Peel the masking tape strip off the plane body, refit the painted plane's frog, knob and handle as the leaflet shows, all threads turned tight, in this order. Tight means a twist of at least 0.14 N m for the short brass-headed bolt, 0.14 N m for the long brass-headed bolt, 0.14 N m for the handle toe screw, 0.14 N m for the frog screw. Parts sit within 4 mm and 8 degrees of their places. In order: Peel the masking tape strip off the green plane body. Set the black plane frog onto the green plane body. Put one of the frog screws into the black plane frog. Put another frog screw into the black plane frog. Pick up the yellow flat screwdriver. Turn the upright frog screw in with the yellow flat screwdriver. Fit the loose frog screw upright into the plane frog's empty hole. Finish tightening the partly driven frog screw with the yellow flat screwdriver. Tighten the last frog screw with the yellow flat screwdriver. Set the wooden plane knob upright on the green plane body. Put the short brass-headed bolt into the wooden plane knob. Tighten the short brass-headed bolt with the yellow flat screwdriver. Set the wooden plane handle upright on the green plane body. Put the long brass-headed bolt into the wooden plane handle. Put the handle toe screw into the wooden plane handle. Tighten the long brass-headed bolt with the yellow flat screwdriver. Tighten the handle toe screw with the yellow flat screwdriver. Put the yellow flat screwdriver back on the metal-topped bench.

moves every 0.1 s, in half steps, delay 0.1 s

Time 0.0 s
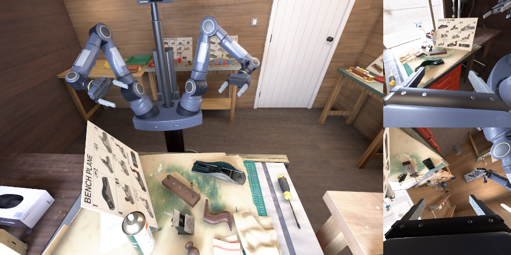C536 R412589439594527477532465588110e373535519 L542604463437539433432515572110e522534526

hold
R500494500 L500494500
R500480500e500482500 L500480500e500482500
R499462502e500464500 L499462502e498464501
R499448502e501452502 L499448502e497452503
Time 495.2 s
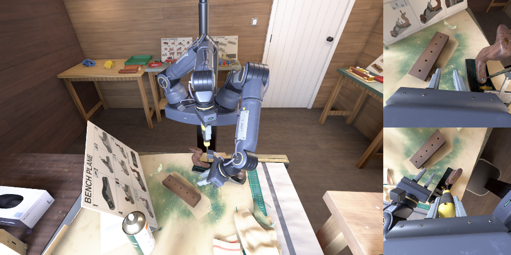C536 R509615391504600498470503595031e512547470 L501656367436574522534501594030e554561412

hold
hold
R499508502
R499518504500492500500
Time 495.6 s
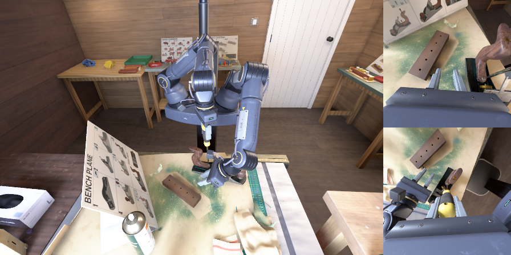C536 R509615391504600498470503595031e512547470 L501656367437574522534500594030e553561412

R500516506498454501500
R498506507494412502500e485486500
R497498505494388502500
R497498503494384500500
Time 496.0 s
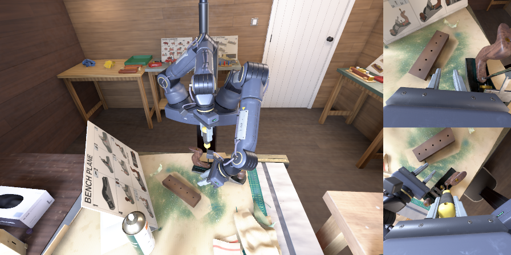C536 R509618391505600498442504582031e511546470 L501656367437574523534500594030e553561412

R494500502493384498500e466476491
R492500502493390498500 L499498502
R494500502496428499500
hold
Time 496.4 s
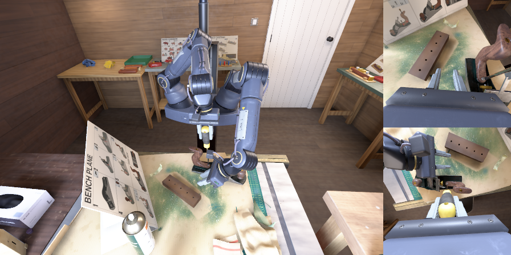C536 R508618391507600498401507514031e504541469 L501656367437574523534500594030e553561412

hold
hold
hold
R497500503
hold
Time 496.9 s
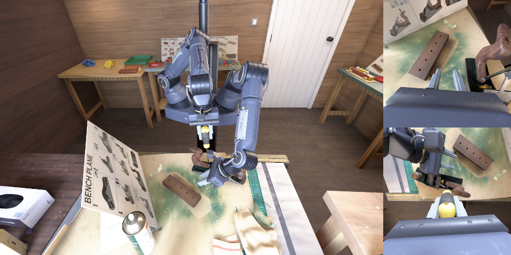C536 R508618391507600498400507502031e503540468 L501656367437574523534500594030e553561412

hold
hold
hold
R496500501501504502500
R496498499501506502500
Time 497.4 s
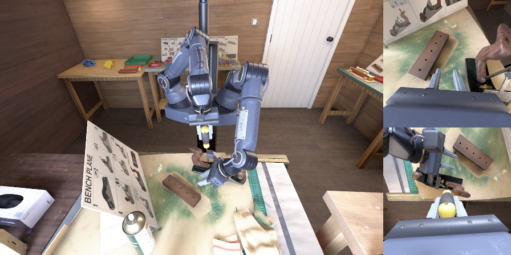C536 R508618391508600498400508503031e503540468 L501656367437574523534500594030e553561412

hold
R498500499498504501500
R499500498498506501500
R499500498500506500500
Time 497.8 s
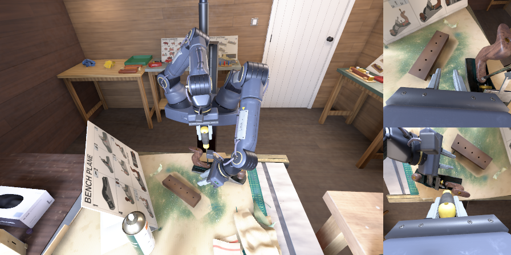C536 R507618391507600499400507506031e503540468 L501656367437574523534500594030e553561412

R498498499498506501500
R498498499
R498500499498506501500
R501500502502518499500
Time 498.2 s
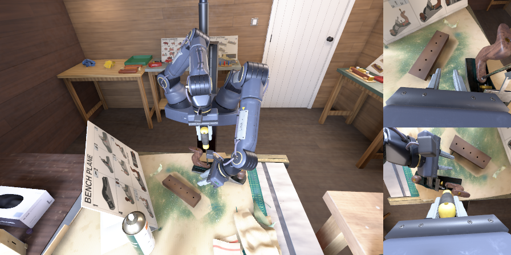C536 R507618390507600498401507510031e503541468 L501656367437574523534500594030e553561412

R499498502502530499500
R499498504502534499500
R499500504501536498500
R500500506501536498500
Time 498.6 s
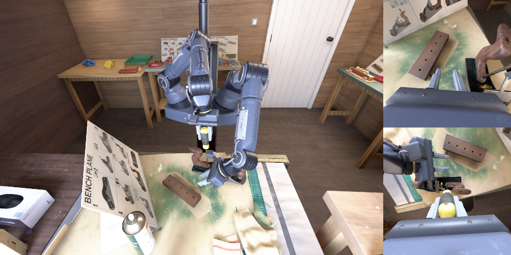C536 R507618390507600498405507530031e504542468 L501656367437574523534500594030e553561412

R499500504504536499500
R501500504504536499500
R499500504504534499500
R499500504502522499500
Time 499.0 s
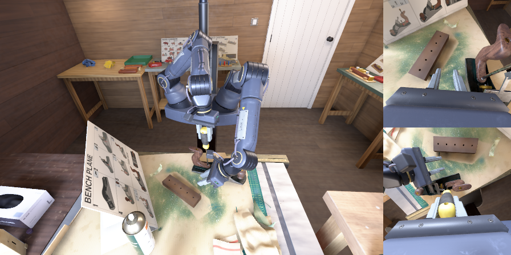C536 R507618390507600498416507554031e506542468 L501656367437574523534500594030e553561412

hold
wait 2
R499496502
R499494504499496498500
R502494508499470498500
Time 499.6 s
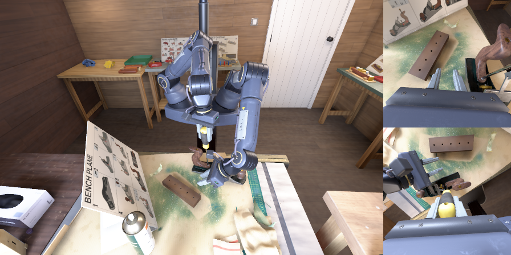C536 R508618390506600498419506559031e506543468 L501656367437574523534500594030e553561412

R503496510498438499500
R500498506496422499500
R497498503494426500500e481490493
R497500503496454499500
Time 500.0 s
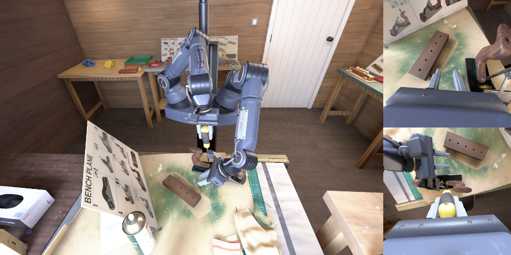C536 R508618391508600499402508520031e503540468 L501656367437574523534500594030e553561412

R499500502498480501500
hold
hold
hold
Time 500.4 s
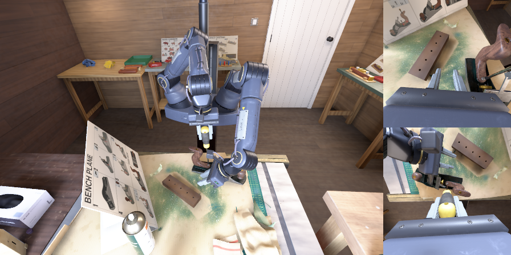C536 R508618391508600499400508505031e502540468 L501656367437574523534500594030e553561412

R499496502500496500500
R499494502500492500500
R498496501500488500500
R499498498498488499500
R500500500498492499500
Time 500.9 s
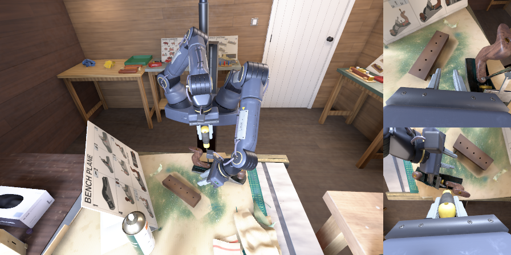C536 R508618391508600500400508501031e501539467 L501656367437574523534500594030e553561412

R499500502
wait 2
R497500503
hold
R497500505
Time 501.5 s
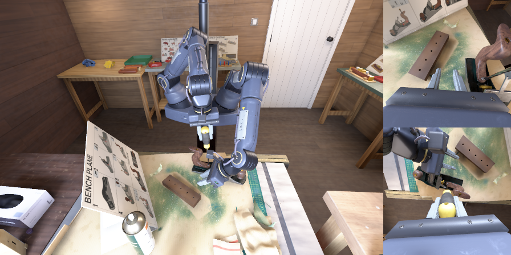C536 R508618390508600499400508497031e501539467 L501656367437574523534500594030e553561412

R499500504
hold
hold
hold
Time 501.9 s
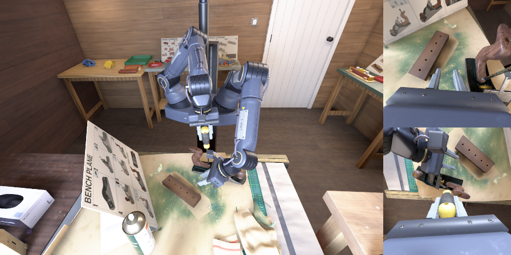C536 R508618391508600499400508497031e501539467 L501656367437574523534500594030e553561412

R498500501502502499500
R498500501502504499500
R498500501502506499500
R498500501500506500500
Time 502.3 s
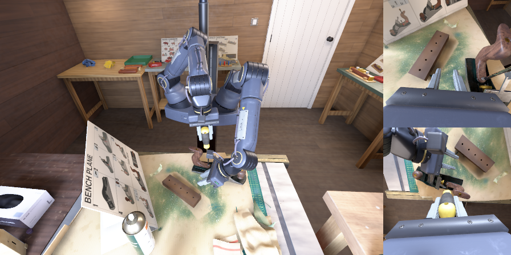C536 R508618390508600500400508499031e501539467 L501656367437574523534500594030e553561412

hold
R498500501500504500500
R498500501500506500500
R498498499498506501500
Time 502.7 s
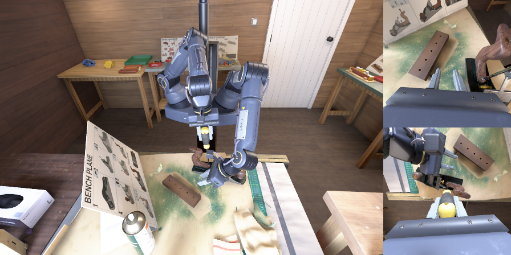C536 R508618390508600500400508502031e501540466 L501656367437574523534500594030e553561412

R498498499498504501500
R498498499498504501500
hold
hold
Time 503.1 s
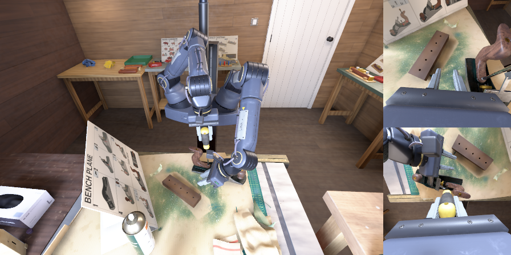C536 R508618389508600500400508506031e501540466 L501656367437574523534500594030e553561412

hold
R499500502
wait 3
R499502502500502500500
R499502504500504500500
R499500504500506500500
hold
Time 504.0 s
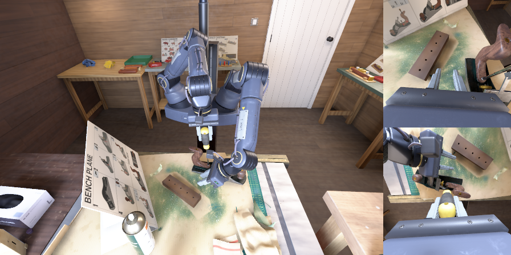C536 R508618390508600500401508507031e501540466 L501656367437574523534500594030e553561412

R499500504500504500500
R499502504500506500500
R499502504500506500500
R499500504502506499500
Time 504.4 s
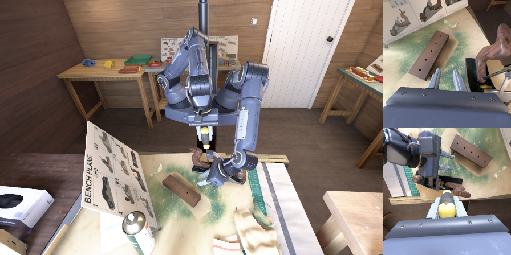C536 R508618390508600499401508510031e502540467 L501656367437574523534500594030e553561412

R499500504502506499500
hold
R499502504502504499500
R497502505502506499500
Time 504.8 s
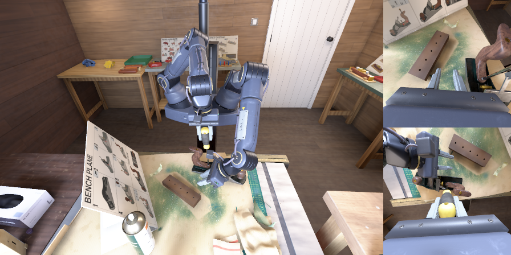C536 R508618390507600499401507514031e502540467 L501656367437574523534500594030e553561412

hold
R498500507502504499500
R499500504
hold
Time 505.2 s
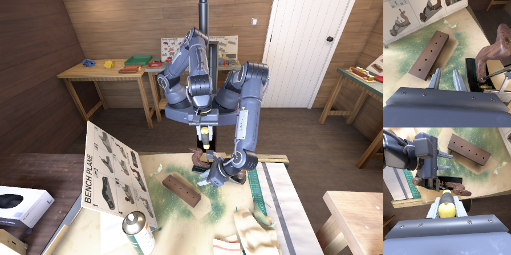C536 R508618390508600499402508517031e502540467 L501656367437574523534500594030e553561412

hold
hold
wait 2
R500500506
hold
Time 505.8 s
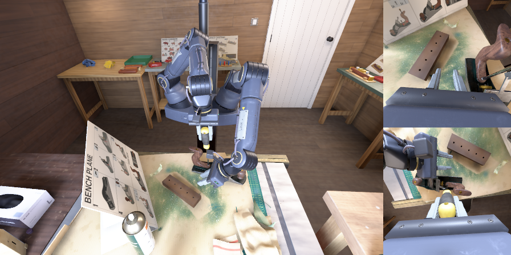C536 R508618390507600499402508518031e502540467 L501656367437574523534500594030e553561412

hold
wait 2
R498500507
hold
hold
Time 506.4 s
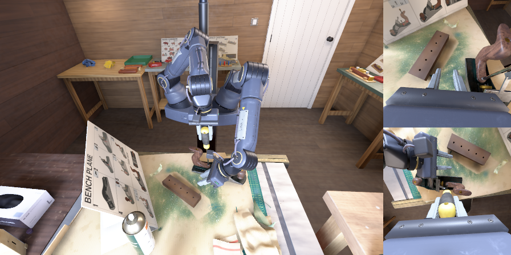C536 R508618390508600498402508518031e502540468 L501656367437574523534500594030e553561412

R499498504
hold
R500500506
hold
hold
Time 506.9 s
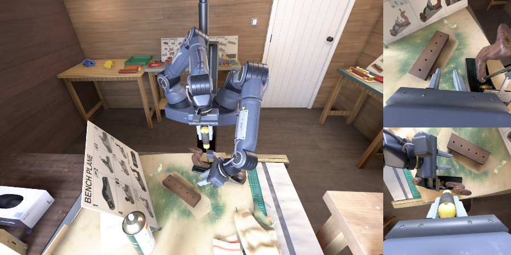C536 R508618391507600498402508518031e502540468 L501656367437574523534500594030e553561412

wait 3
R499500502
R499502502
hold
hold
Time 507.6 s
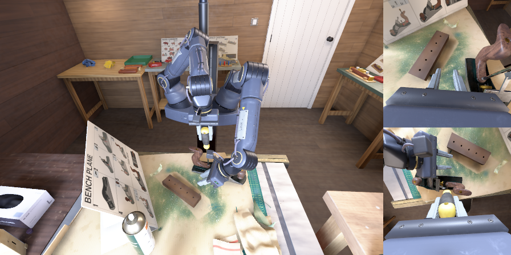C536 R508619390507600499402507518031e502540468 L501656367437574523534500594030e553561412

R499500502502506499500
R499500502502512499500
R499500502502516499500
R499500504501518498500
